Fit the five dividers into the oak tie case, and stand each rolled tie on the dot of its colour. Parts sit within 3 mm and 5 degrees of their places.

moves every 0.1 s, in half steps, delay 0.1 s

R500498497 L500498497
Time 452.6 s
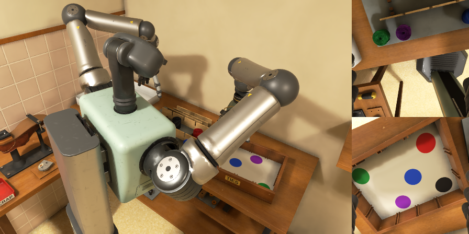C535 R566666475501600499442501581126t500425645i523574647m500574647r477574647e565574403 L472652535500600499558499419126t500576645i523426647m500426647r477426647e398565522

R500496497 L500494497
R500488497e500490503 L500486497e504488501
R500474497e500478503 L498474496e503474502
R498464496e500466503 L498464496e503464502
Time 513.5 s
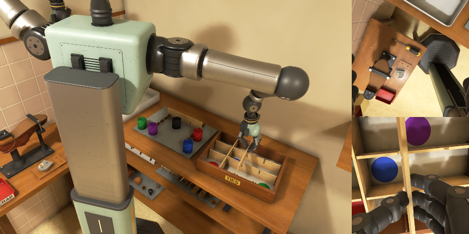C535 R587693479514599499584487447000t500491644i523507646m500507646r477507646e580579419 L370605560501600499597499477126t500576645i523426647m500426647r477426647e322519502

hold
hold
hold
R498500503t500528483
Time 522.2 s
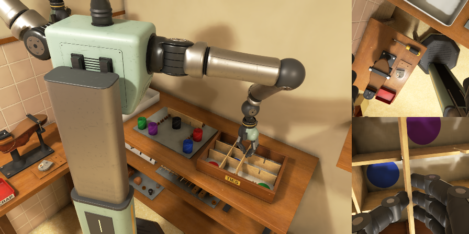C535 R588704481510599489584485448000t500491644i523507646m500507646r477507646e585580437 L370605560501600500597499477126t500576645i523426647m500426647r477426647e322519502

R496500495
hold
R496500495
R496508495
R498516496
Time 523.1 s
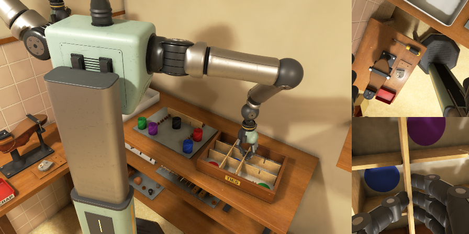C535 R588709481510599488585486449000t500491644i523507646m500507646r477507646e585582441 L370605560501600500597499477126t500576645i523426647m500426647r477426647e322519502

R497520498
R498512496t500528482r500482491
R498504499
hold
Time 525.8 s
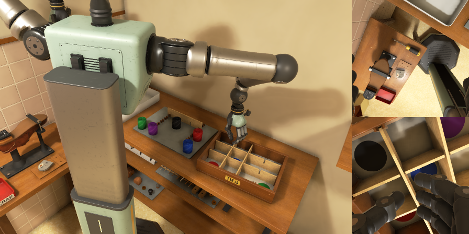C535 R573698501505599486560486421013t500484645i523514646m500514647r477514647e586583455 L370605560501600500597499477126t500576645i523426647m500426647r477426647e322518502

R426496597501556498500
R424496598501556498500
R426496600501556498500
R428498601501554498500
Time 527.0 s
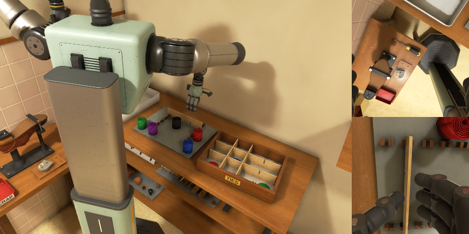C535 R529698565493599487448486416013t500484645i523514646m500514647r477514647e558594513 L369605560501600500597499477126t500576645i523426647m500426647r477426647e322519501

R491498513
hold
R502500497502500501500
hold
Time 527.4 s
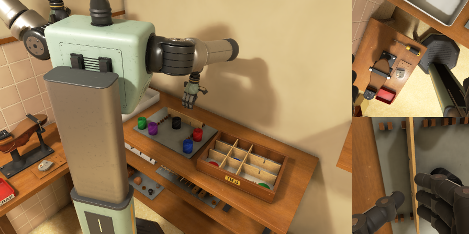C535 R525698570493599488441486421013t500484645i523514646m500514647r477514647e553593517 L369605560501600500597499477126t500576645i523426647m500426647r477426647e322519501

hold
R497506498
R490516497
R484528496
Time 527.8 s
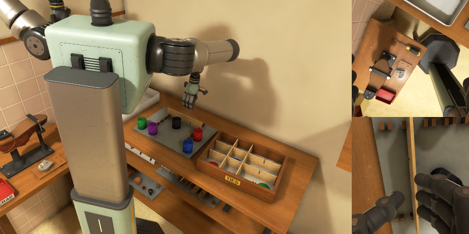C535 R525698570492599489441487421013t500484645i523514646m500514647r477514647e554593517 L369605560501600500597499477126t500576645i523426647m500426647r477426647e322519501

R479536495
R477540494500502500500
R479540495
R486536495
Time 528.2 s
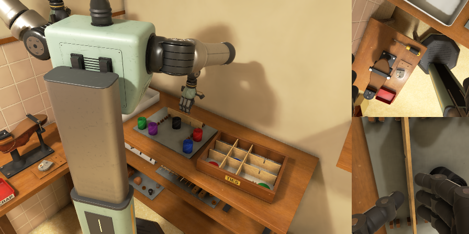C535 R521706570492599489440486421013t500484645i523514646m500514647r477514647e550598518 L369605560501600500597499477126t500576645i523426647m500426647r477426647e322519501

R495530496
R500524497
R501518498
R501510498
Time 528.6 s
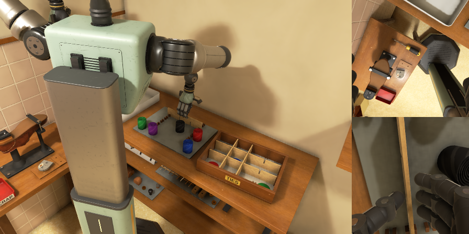C535 R519713569492599489440486421013t500484645i523514646m500514647r477514647e547602519 L369605560501600500597499477126t500576645i523426647m500426647r477426647e322519501

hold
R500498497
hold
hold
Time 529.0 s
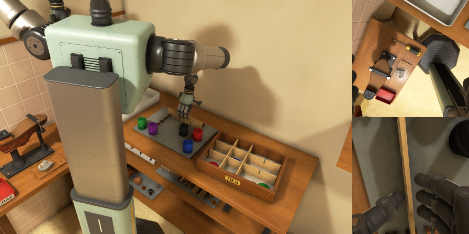C535 R519715569492599489440486421013t500484645i523514646m500514647r477514647e546603519 L369605560501600500597499477126t500576645i523426647m500426647r477426647e322519501

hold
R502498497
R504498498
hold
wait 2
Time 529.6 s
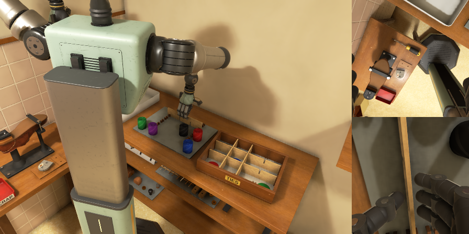C535 R519714569492599489440486421013t500484645i523514646m500514647r477514647e546603519 L369605560501600500597499477126t500576645i523426647m500426647r477426647e322519501

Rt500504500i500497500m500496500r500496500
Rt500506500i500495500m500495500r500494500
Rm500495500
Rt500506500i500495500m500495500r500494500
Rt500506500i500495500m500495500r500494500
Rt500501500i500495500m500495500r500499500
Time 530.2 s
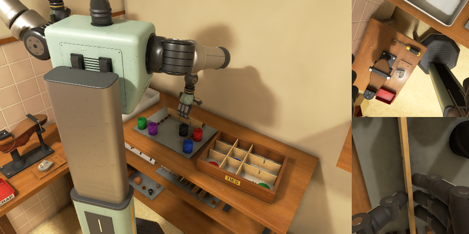C535 R519714569492599489440486421003t500489646i523510647m500509647r477509647e546603519 L369605560501600500597499477126t500576645i523426647m500426647r477426647e322519501

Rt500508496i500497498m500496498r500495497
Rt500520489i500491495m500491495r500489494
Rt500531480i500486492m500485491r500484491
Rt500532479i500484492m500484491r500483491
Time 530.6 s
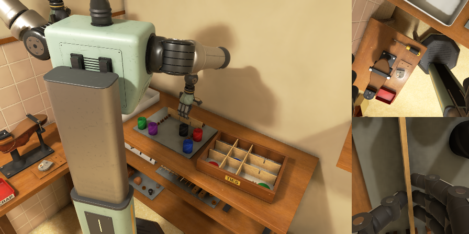C535 R519714569492599489440487421000t500490645i523508646m500508647r477507647e546603519 L369605560501600500597499477126t500576645i523426647m500426647r477426647e322519501

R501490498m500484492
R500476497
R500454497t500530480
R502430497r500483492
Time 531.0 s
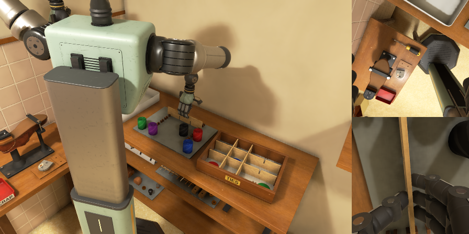C535 R519712570492599489440487421000t500491645i523507646m500507646r477507646e547602519 L369605560501600500597499477126t500576645i523426647m500426647r477426647e322519501

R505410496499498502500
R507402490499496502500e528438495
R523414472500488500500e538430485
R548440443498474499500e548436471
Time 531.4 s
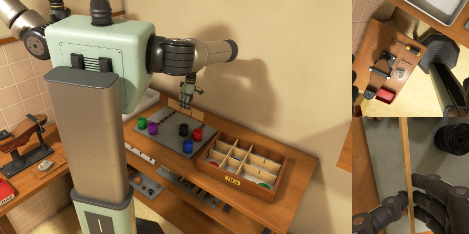C535 R520695569492599489441486420000t500491644i523507646m500507646r477507646e554591517 L369605560501600500597499477126t500576645i523426647m500426647r477426647e322519501

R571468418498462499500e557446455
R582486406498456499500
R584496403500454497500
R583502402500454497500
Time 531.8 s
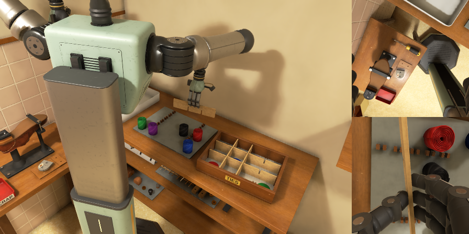C535 R533686554496599487463486408000t500491644i523507646m500507646r477507646e566579506 L369605560501600500597499477126t500576645i523426647m500426647r477426647e322519501

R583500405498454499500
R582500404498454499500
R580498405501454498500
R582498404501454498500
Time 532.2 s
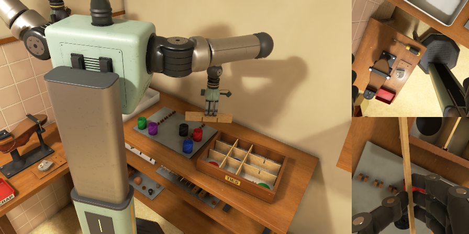C535 R551687533502599486496486401000t500491644i523507646m500507646r477507646e578577488 L369605560501600500597499477126t500576645i523426647m500426647r477426647e322519501

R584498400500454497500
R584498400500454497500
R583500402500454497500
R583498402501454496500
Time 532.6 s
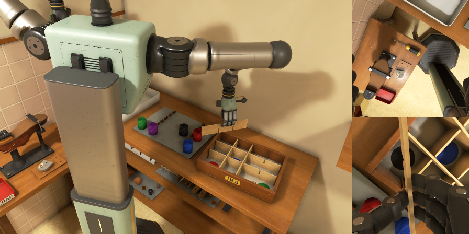C535 R569687512507599488529486405000t500491644i523507646m500507646r477507646e585576463 L369605560501600500597499477126t500576645i523426647m500426647r477426647e322519502

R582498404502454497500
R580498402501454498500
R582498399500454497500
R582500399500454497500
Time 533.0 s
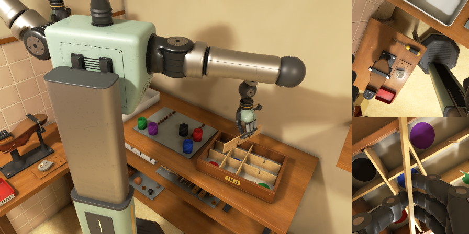C535 R587687491512599492559487421000t500491644i523507646m500507646r477507646e584579434 L370605560501600500597499477126t500576645i523426647m500426647r477426647e322519502

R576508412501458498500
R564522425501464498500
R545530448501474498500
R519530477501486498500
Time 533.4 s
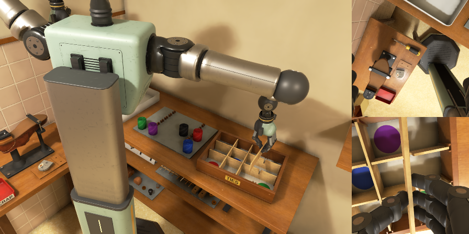C535 R603689472514599496580487442000t500491644i523507646m500507646r477507646e578579414 L370604559501600500597499477126t500576645i523426647m500426647r477426647e322519502

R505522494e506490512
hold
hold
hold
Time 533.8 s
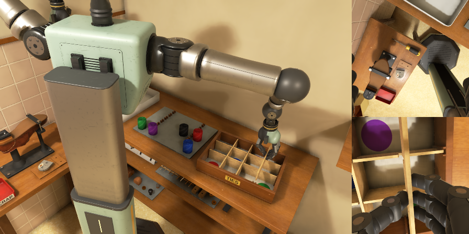C535 R606694469515599498584486447000t500491644i523507646m500507646r477507646e578578414 L370605560501600500597499477126t500576645i523426647m500426647r477426647e322518502

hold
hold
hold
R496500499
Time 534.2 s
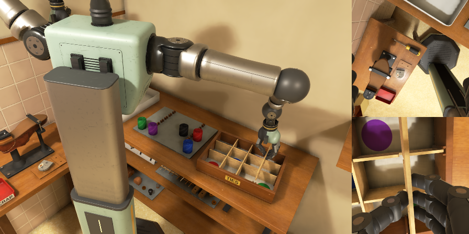C535 R606694469515599498584486447000t500491644i523507646m500507646r477507646e578578414 L370604559501600500597499477126t500576645i523426647m500426647r477426647e322519502

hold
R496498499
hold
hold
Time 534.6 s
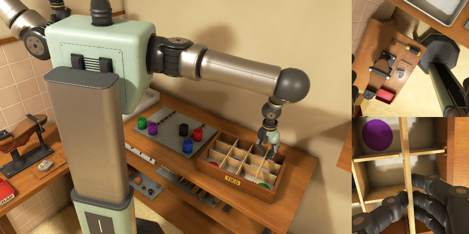C535 R605694469515599498583486447000t500491644i523507646m500507646r477507646e578578414 L370605560501600500597499477126t500576645i523426647m500426647r477426647e322519502

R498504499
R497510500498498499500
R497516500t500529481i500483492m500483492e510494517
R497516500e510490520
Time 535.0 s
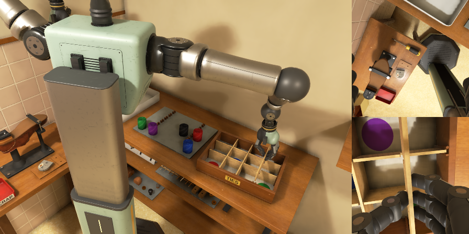C535 R605696469515599497584486448000t500491644i523507646m500507646r477507646e578578416 L370605560501600500597499477126t500576645i523426647m500426647r477426647e322519502

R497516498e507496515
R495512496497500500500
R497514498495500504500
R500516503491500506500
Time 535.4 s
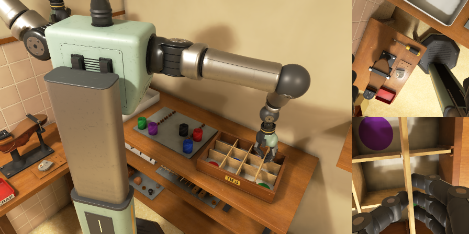C535 R605700469515599496584485448000t500491644i523507646m500507646r477507646e580577419 L370605560501600500597499477126t500576645i523426647m500426647r477426647e322519502

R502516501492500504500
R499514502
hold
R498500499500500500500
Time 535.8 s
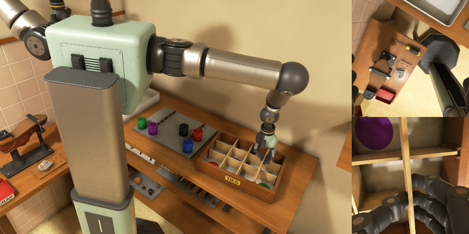C535 R605704470512599492584485448000t500491644i523507646m500507646r477507646e582578426 L370605560501600500597499476126t500576645i523426647m500426647r477426647e322519502

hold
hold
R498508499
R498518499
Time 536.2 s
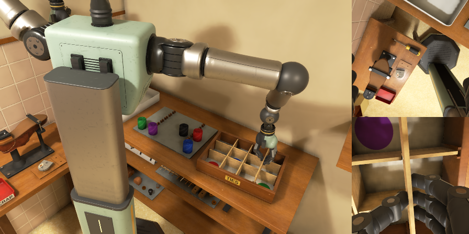C535 R605704470512599491584485448000t500491644i523507646m500507646r477507646e582578426 L370605560501600500597499477126t500576645i523426647m500426647r477426647e322519502

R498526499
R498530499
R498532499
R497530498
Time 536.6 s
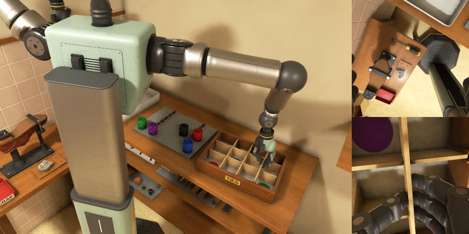C535 R605710470512599491584485448000t500491644i523507646m500507646r477507646e584580431 L370605560501600500597499477126t500576645i523426647m500426647r477426647e322519502

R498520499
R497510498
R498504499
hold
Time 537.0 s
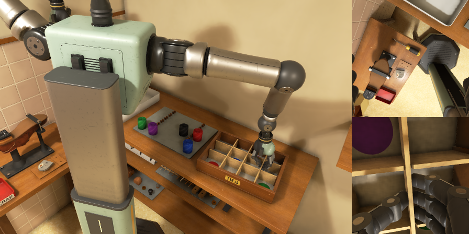C535 R605714470512599491584485448000t500491644i523507646m500507646r477507646e584581435 L370605560501600500597499477126t500576645i523426647m500426647r477426647e322519502

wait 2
Rt500523487i500487494m500487494r500487494
Rt500508496i500495498m500495498r500495498
Rt500499500i500501500m500501500r500501500
hold
Ri500501500m500501500r500501500
Rt500499500
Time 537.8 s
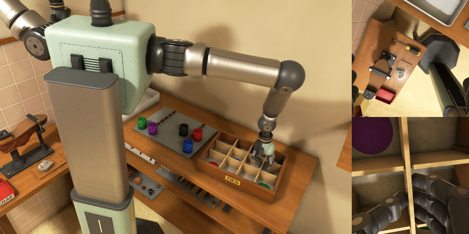C535 R605714470512599492584485448002t500489645i523509646m500509647r477509647e584581435 L369605560501600500597499477126t500576645i523426647m500426647r477426647e322519502

Rt500497500i500502500m500503500r500502500
Rt500495500i500505500m500505500r500506500
Rt500494500r500505500
Rt500497500i500503500
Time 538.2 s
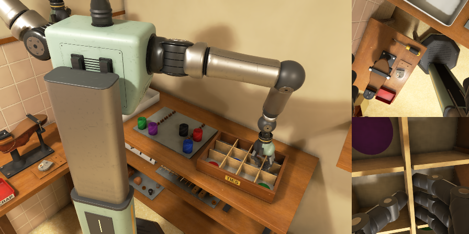C535 R605715470512599491584485448007t500487645i523511646m500512647r477511647e584581435 L370605560501600500597499477126t500576645i523426647m500426647r477426647e322519502

R498496499m500501500
R498488499
R498476499
R498460499
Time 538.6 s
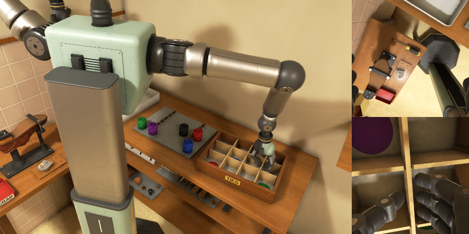C535 R605714470512599491584485449013t500484645i523514646m500514647r477515647e584581435 L370605560501600500597499477126t500576645i523426647m500426647r477426647e322519502

R498448499
R498454496
R497468498
R497484500
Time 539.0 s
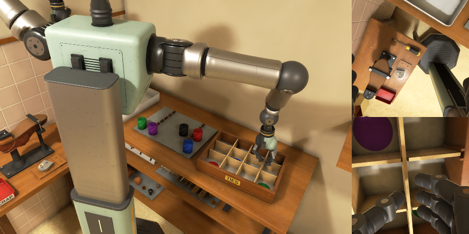C535 R605705470512599492584485448013t500484645i523514646m500514647r477515647e583578427 L370605560501600500597499477126t500576645i523426647m500426647r477426647e322519502

hold
hold
hold
Ri500501500m500501500
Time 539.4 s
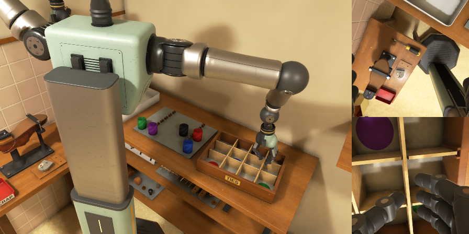C535 R605703470512599491584485449013t500484645i523514646m500514647r477515647e582578426 L370605560501600500597499477126t500576645i523426647m500426647r477426647e322519502

Rt500492503i500513503m500509502r500513503
Rt500472506i500540505m500528505r500537505
Rt500454504i500567496m500547503r500564497
Rt500447498i500572482m500550498r500569484
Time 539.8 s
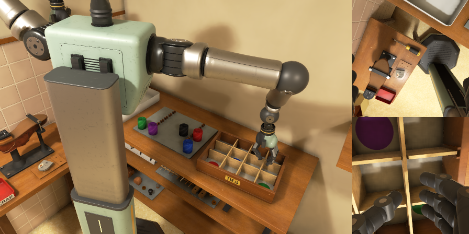C535 R605703470512599491584485448029t500477648i523527650m500523649r477527650e582578426 L370605560501600500597499477126t500576645i523426647m500426647r477426647e322519502

Ri500551479m500536495r500547483
Rt500477494i500526484m500518495r500524486
Ri500510492r500513491
Ri500505495r500510492
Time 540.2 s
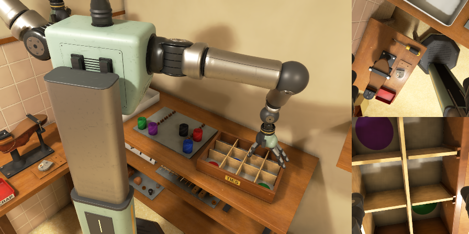C535 R605703470512599491584485448126t500428647i523598634m500572648r477592637e582578426 L370605560501600500597499477126t500576645i523426647m500426647r477426647e322519502

R498496499t500500499i500503497m500499500
R498486499t500504499m500495500r500503497
R494474501t500508499m500492500
R470476518500504500500t500510499m500490499
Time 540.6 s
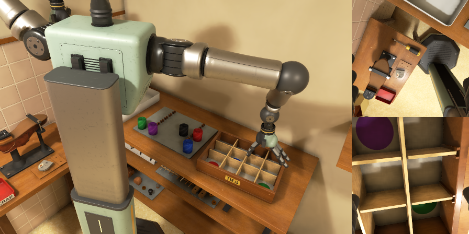C535 R605702470512599492584485448126t500427646i523599633m500572647r477599632e582578426 L370605560501600500597499477126t500576645i523426647m500426647r477426647e322519502

R442484542502510501500t500510499m500490499
R418492562502512504500t500509500m500490500
R406496573502514504500t500507500m500490500
R398498577504516505500t500506500m500489500
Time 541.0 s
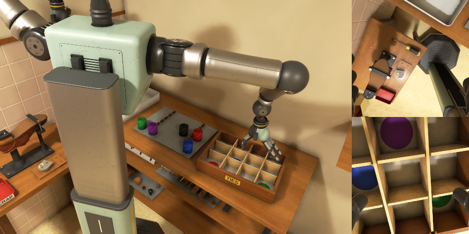C535 R595698478510599492581487444103t500438645i523599632m500559646r477599632e583578429 L370604559501600500597499477126t500576645i523426647m500426647r477426647e322519502

R399498575504516505500t500506500m500488500
R400498574504516505500t500507499m500488500
R399498575505516504500t500508499m500495500
R401498576505516504500t500508500m500495500
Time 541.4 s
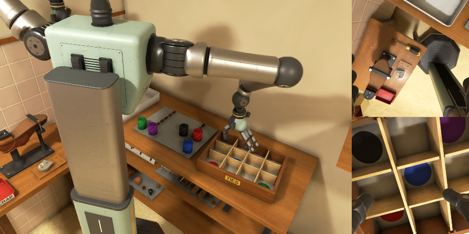C535 R574698495507600493575491434083t500445645i523599632m500546647r477599632e586581444 L370605560501600500597499477126t500576645i523426647m500426647r477426647e322519502

R401498576504516505500t500508500e494516601
R399498575504516505500t500499500m500498500
R401498576505516504500t500506500i500502498m500485498r500502498
R400500574503516502500t500499500i500504497m500499500r500503497
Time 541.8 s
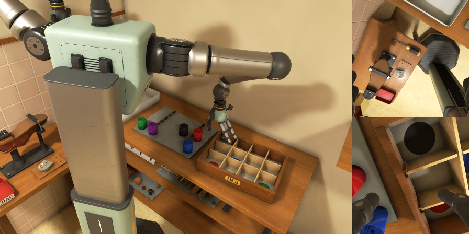C535 R553698512504600496566495425071t500452645i523599632m500542647r477599632e584585465 L369605560501600500597499477126t500576645i523426647m500426647r477426647e322519502

R400498574503516502500t500503500m500502500
R403498573505516504500t500504500
R404500572505516504500t500503500m500498500e452518594
R416506563505514504500t500503500m500501500e449518584
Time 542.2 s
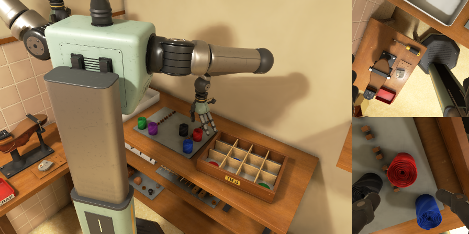C535 R531698529502600499557498418068t500454645i523602630m500540646r477599633e577591487 L369605560501600500597499477126t500576645i523426647m500426647r477426647e322519502

R430514553503510502500t500502500
R456522530502506501500
R482524512m500502500
R497516500
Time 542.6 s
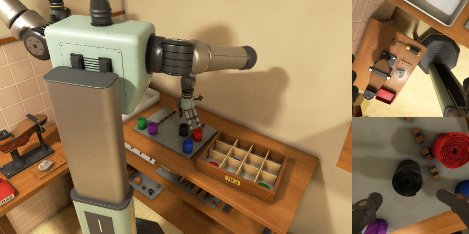C535 R517702541500600500550500414066t500456645i523603629m500540646r477599633e568595501 L369605560501600499597499477126t500576645i523426647m500426647r477426647e322519501

R502504497502500501500
hold
hold
hold
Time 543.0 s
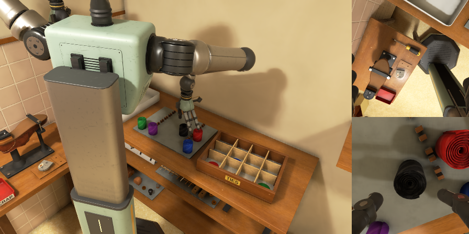C535 R516704541500600501550501413066t500457645i523603629m500541646r477599633e567596501 L369605560501600500597499476126t500576645i523426647m500426647r477426647e322519501

hold
hold
R504500498
hold
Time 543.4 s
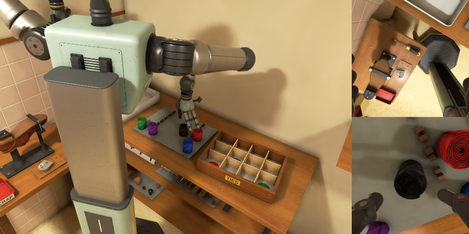C535 R516704541500600501550501413066t500457645i523603629m500541646r477599633e567596501 L369605560501600500597499477126t500576645i523426647m500426647r477426647e322519501

hold
R500498497
hold
R500504497
R501514496
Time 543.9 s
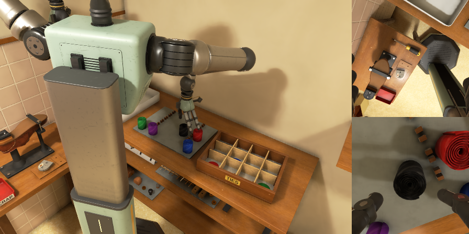C535 R516704541500600501550501413066t500457645i523603629m500541646r477599633e567596501 L369605560501600500597499477126t500576645i523426647m500426647r477426647e322519501

R501524496
R501530498
R501530498
R500526497
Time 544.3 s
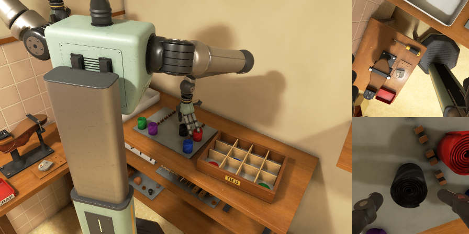C535 R517710541500600501550501413066t500457645i523603629m500541646r477599633e566599501 L369605560501600500597499477126t500576645i523426647m500426647r477426647e322519501

R500516497
hold
R500500497
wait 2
Rt500510500i500501499m500489500r500506494
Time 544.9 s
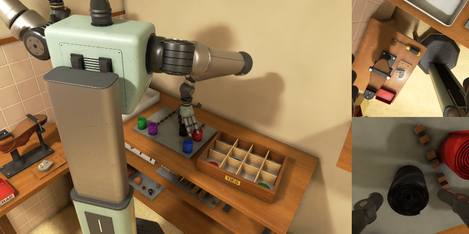C535 R516713541500600501550501413066t500457645i523603629m500541646r477599633e565601502 L369605560501600500597499477126t500576645i523426647m500426647r477426647e322519501

hold
Rt500509500m500490500
Rr500506494
Rt500504499m500497500
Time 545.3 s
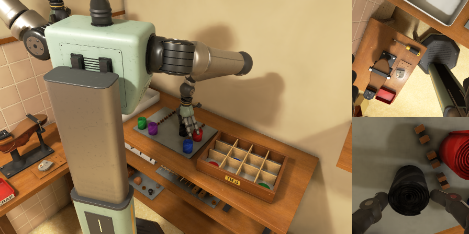C535 R516713541500600501550501413049t500465645i523603628m500532647r477600632e565601502 L369605560501600500597499477126t500576645i523426647m500426647r477426647e322519501

Rt500506499m500495500
Rt500508499m500493500
Rt500509499m500491500
Rm500489499
